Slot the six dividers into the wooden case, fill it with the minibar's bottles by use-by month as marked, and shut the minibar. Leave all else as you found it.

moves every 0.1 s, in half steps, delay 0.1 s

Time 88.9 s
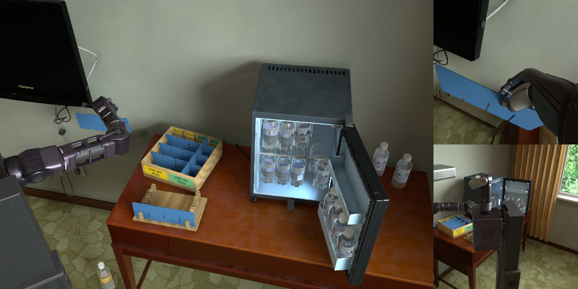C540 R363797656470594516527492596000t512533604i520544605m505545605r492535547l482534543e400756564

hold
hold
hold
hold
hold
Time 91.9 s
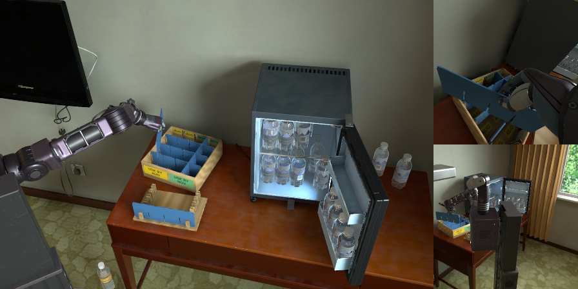C540 R434797627512593535599493486000t513533604i521545605m506545605r492536547l482535543e408727555

R563498474500538500500
R561498474500538500500
R555502475500534498500
R539516482500526498500
R520530489500514500500
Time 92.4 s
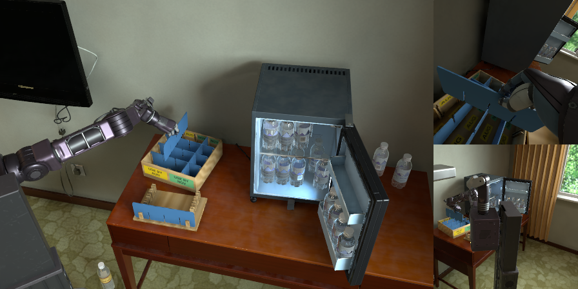C540 R449798622521593530591493459000t513533604i521545605m506545605r492536547l482535543e408734556

R507524495500506500500
Rt502509497i498495498
R496498497500500498500
hold
hold
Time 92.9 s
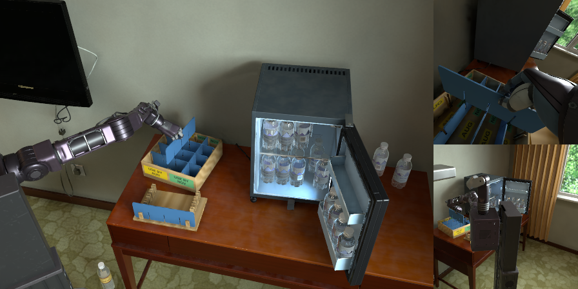C540 R451802621523593529589493455000t513533604i520545605m506544605r492536547l482535543e407737557

R498500498501498496500
R496502497501498494500
R494502497501498494500
R494502497501498494500
R496510497
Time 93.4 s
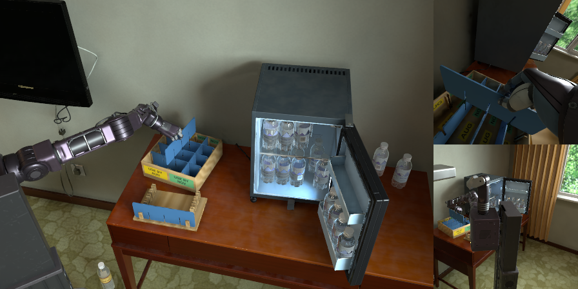C540 R450803621525592530589490456000t513533604i520545605m506544605r492536547l482535543e407737557

R498518498
R498524498
R498524498
R498524500
R498522500
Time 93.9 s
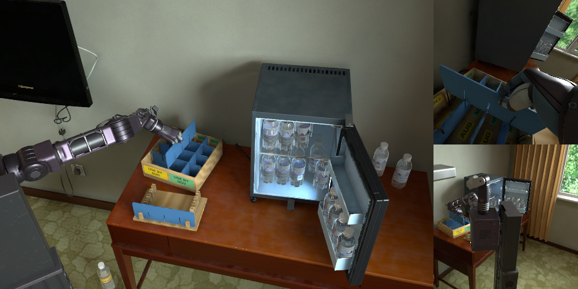C540 R451808620526592530589489456000t513533604i520545605m506544605r492536547l482535543e407742557

R496514497
Rt498510497m499495497
hold
hold
R497486495
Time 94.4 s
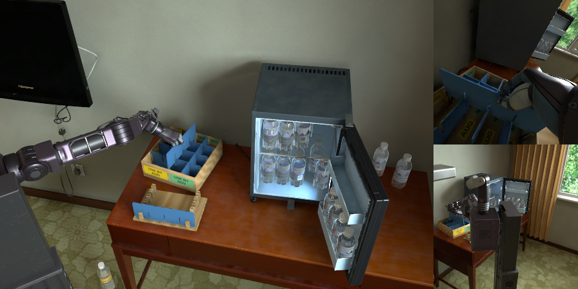C540 R451810621526591531589489456000t515533604i520545605m505544605r492536547l482535543e407743557

R497472495
R497462495
R498460498
R498460500
R498466500
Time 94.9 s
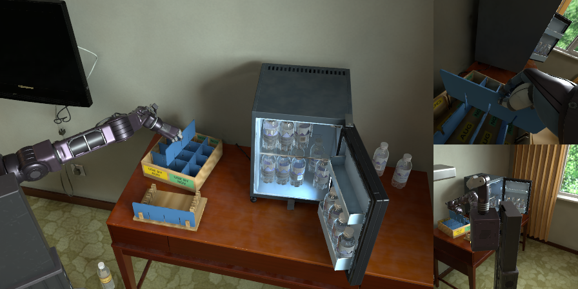C540 R450802620526592530589489456000t513533604i520545605m505544604r492536547l482535543e407736556

R498476500
Rt498509496
hold
hold
hold
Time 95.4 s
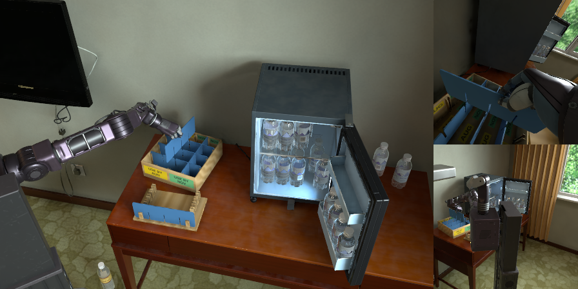C540 R451800621526592530589489456000t513533604i520545605m505544604r492536547l482535543e408734556

R497506495507500497500
R495514495511498496500
R497516493511498496500
R497514495511500498500
R497518495
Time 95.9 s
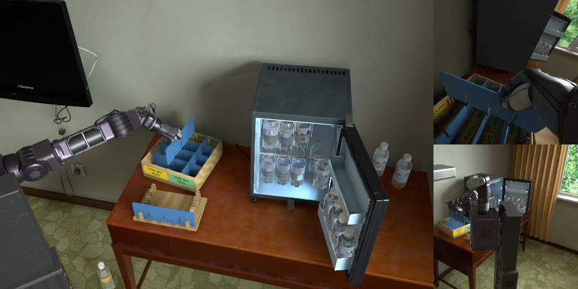C540 R450803620528588538589490456000t513533604i520544605m505544604r492536547l482535543e408733556

R496522497502500498500t497510496m499496498
R498524498
R498524500
R498524500
R496522497
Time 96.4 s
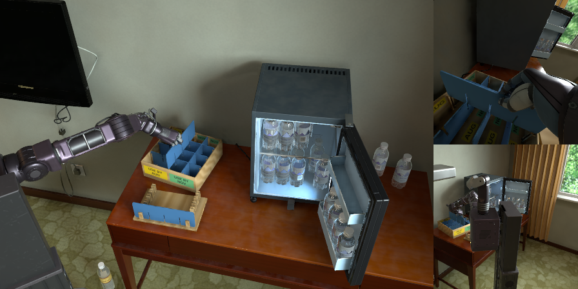C540 R450809620529588538589490456000t512533604i520545605m504544604r492536547l482535543e408738556

R497516495
hold
hold
hold
R497486495
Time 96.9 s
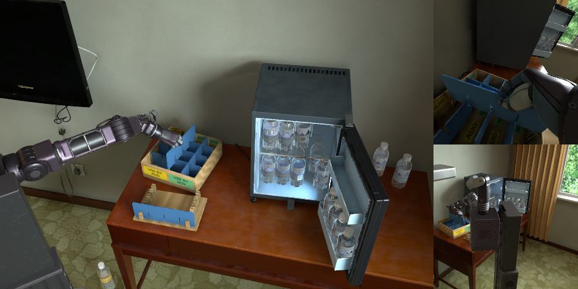C540 R450811620529588538589490456000t512533604i520545605m504544604r492536547l482535543e407740557

R497470495
R497460495
R498458498
R498460500
R498464500t499509497m500496498
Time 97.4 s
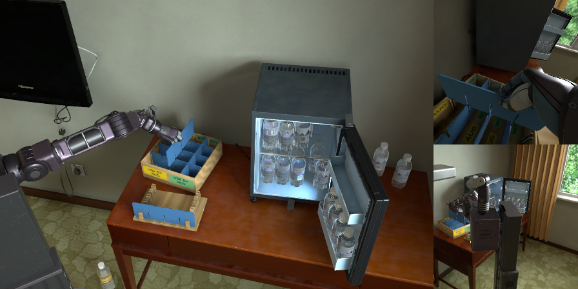C540 R450801620529588538589490456000t511533604i520544605m504545605r492536547l482535543e408732556

R496476499
hold
hold
hold
hold
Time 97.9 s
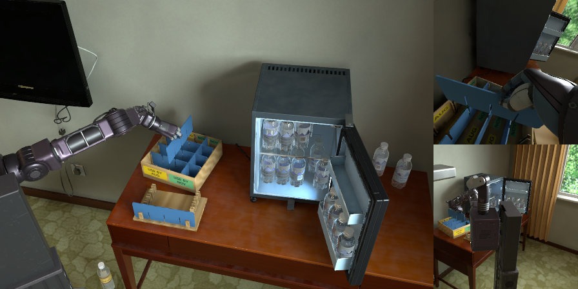C540 R450799620529588538589490456000t511533604i520544605m504545605r492536547l482535543e408730555

hold
R498498500
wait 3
R498502498502502500500
R497506495506504501500t501509497
R497510495508508499500
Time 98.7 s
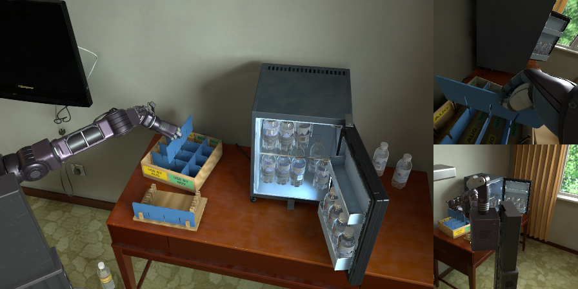C540 R450800620529587539589491454000t511533604i520544605m504545605r492536547l482535543e408731555

R497512495508510499500
R496512497506508501500
R496510497504506501500
R496514497
R496520497
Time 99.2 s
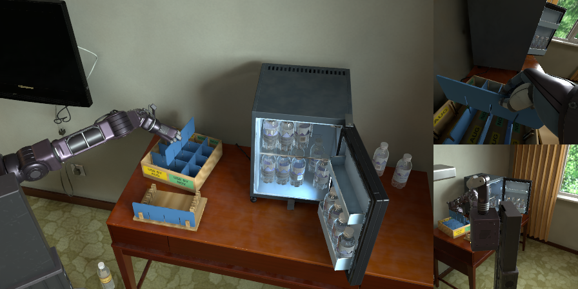C540 R450804619531586541586493449000t511533604i520544605m504545605r492536547l482535543e408734556

R498524498
R498524498
R498524500
R496522499
R498512500
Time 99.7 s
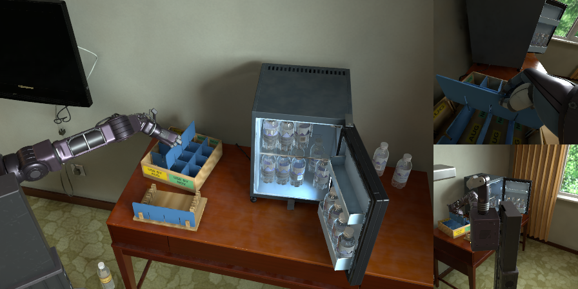C540 R450810619531586541586494449000t511533604i520544605m504545605r492536547l482535543e408739557

R498504498
hold
hold
hold
R498512500
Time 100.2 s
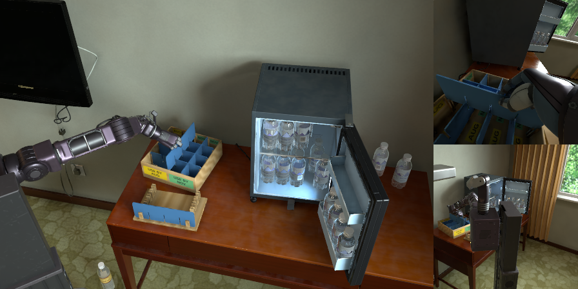C540 R450811619531586541586493449000t511533604i520544605m504545605r492536547l482535543e408740557

R498528500
R498538500
R498538500
R496538499
R496538499
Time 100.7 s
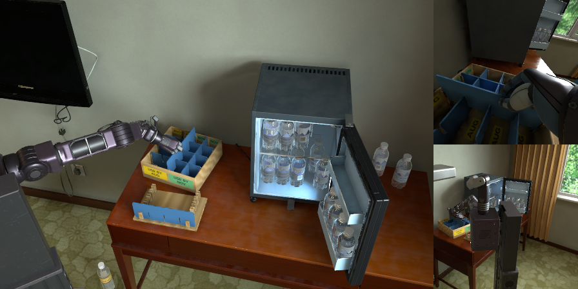C540 R450820619531586541586494449000t511533604i520544605m504545605r492536547l482535543e406748557

R498534498
R498528498
R498522498
R498516500
hold
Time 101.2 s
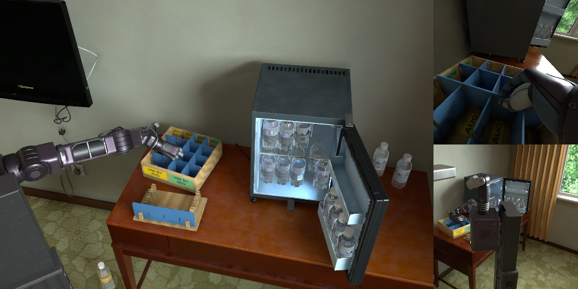C540 R450828619531586541586493449000t511533604i520544605m504545605r492536547l482535543e405755558

hold
R496500497
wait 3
Rt500507498m500497499
Rt500502500i500499500m500499500
R498498500t500499500i500501500m500501500
Rt500497500i500503500m500503500
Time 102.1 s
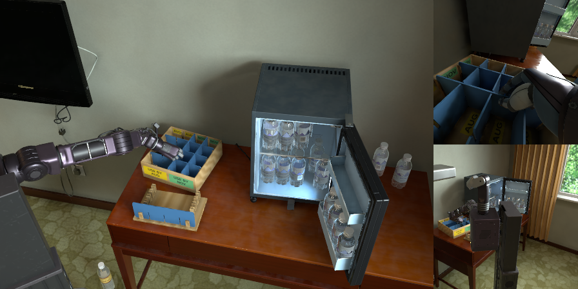C540 R450828619531586541586493449001t512532604i520545606m504546605r492536547l482535543e405755558

Rt500496500i500505500m500505500
Rt500496500i500504500
Rt500498500m500502500
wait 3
R498496498
R498492498
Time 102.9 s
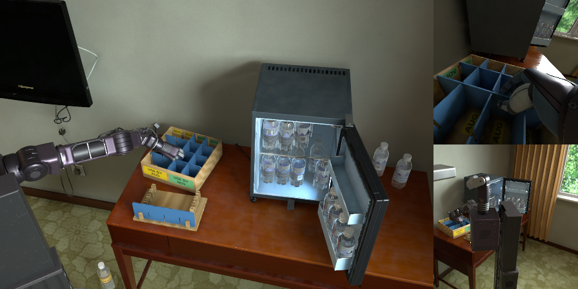C540 R450828619531586541586493449009t512528604i520550605m504550605r492536547l482535543e405755558

R498482498i500502500r500500501l500500501
R498464500t500499500m500501500r500497503l500499504
R496444501500498500500t501499500m501501500r500499504l500499503
R483434505498490500500m501501500r500498504l501498503
R468438509498480498500r500499505l501499504
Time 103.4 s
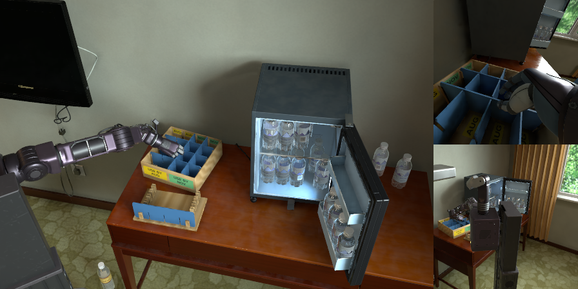C540 R449819620531586542586493450011t512527604i520552605m505551605r492535550l482534546e407745557

R455460515496472497500
R444480521496464497500r500500503
R439494524496462499500t500499500l500500501
R439496524496460499500
R439496524496460497500
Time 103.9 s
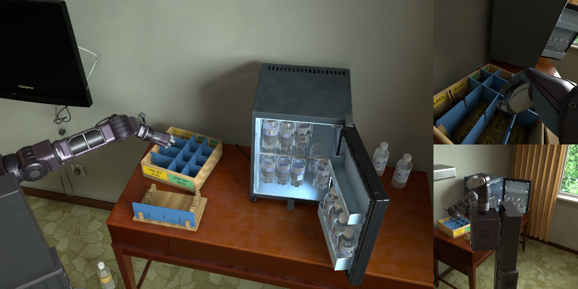C540 R436812625520586546597490476012t512527604i520552605m505551605r492534555l482533550e408736556

R439496524496460497500
R437494526496460497500
R437494524496460497500
R439496524496460497500
R441496525496460497500
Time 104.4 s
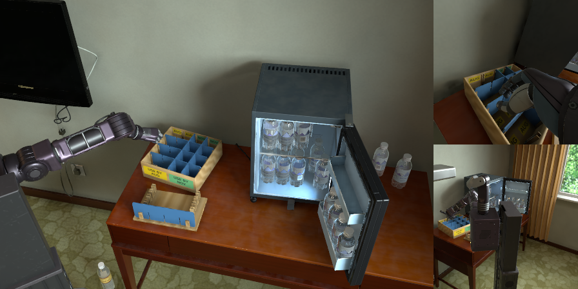C540 R420811631505588547598487512013t512526604i520552605m505552605r492534555l482533550e408734556

R439496524496460499500
R439496524496460499500
R439496526496460497500
R439496526496460497500
R437494526496460497500
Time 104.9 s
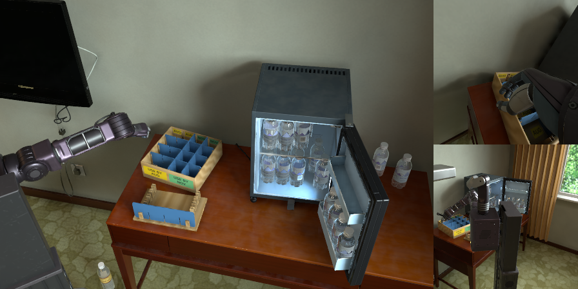C540 R403810639489590543586487550013t512526604i520552605m505552605r492534555l482533550e407736556

R437494526496460497500
R439494526498460500500
R439494526498462500500
R439496524496462497500
R439496526496460497500
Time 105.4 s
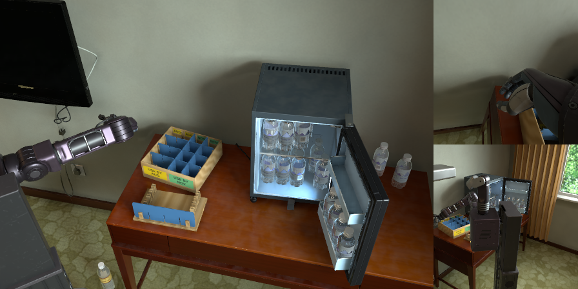C540 R387809645478591534563487577013t512526604i520552605m505552605r492534555l482533550e407741558

R439496526496460497500
R437496526496460497500
R437494526496460497500
R437496526496460497500
R439496526496460497500
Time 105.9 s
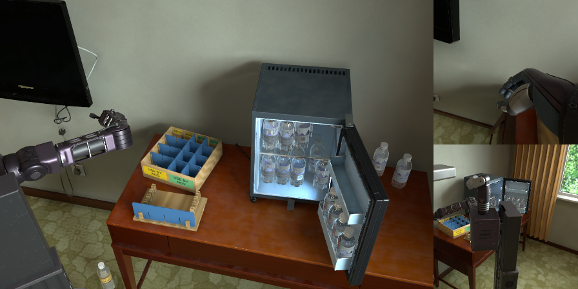C540 R372808651470593522535489593013t512526604i520552605m505552605r492534555l482533550e403752561

R439496526496460497500
R439494526496460497500
R439494524498462498500
R450496518498468498500
R463496512500478498500
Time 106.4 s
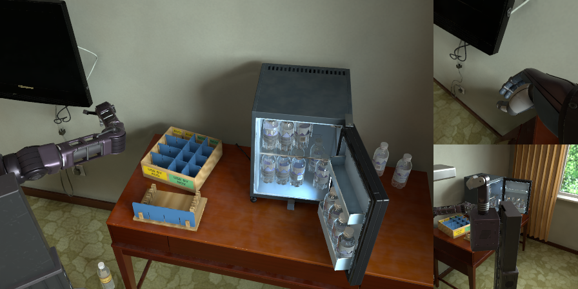C540 R356808658467594507499492600013t512526604i520552605m505552605r492534555l482533550e394761569

R481498507500488498500
R494498501
hold
hold
hold
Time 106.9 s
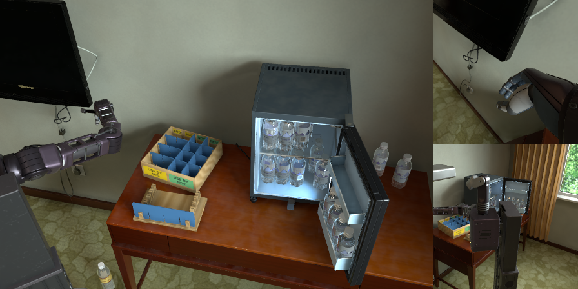C540 R353807659467594505494492600013t512526604i520552605m505552605r492534555l482533550e392762570

hold
hold
hold
R501500496
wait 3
B497500498
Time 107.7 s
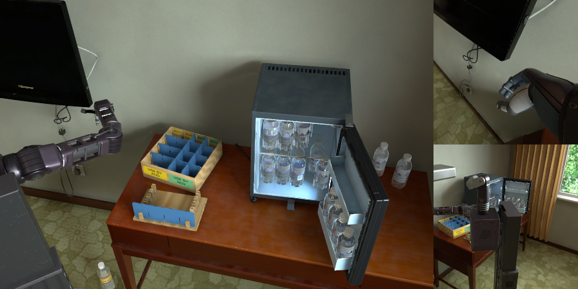C540 R354808659467594505494492600013t512526604i520552605m505552605r492534555l482533550e392762570

B490500493
B480501486
R501494492 B469502478
B459503471
B451504466
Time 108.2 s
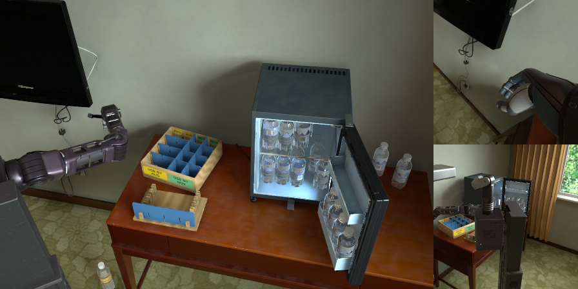C540 R370808644468594507500492600013t512526604i520552605m505552605r492534555l482533550e403762553

B444504461
B440505457
B436505454
B434506453
B436505455
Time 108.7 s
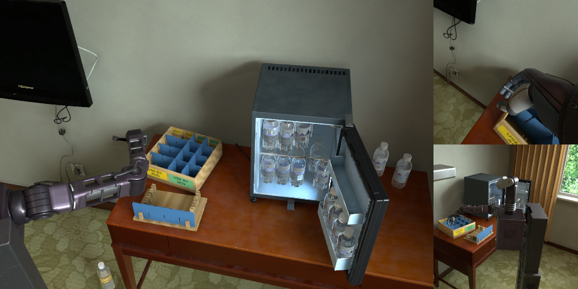C540 R412807596469594513519492598013t512526604i520552605m505552605r492534555l482533550e425762506

B437505455
B441505458
B446505462
B454503468
B463502474
